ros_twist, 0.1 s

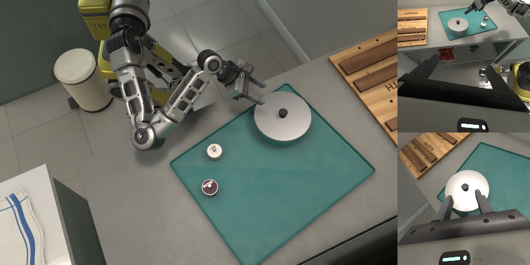R 472 -349 192, 73 -11 -67, -14 -99 0, 52. L 377 163 347, 18 -80 -58, -98 -12 -13, 110. Camera 374 -933 1142, -9 43 -90, 100 2 -9

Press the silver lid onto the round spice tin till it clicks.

finished: true
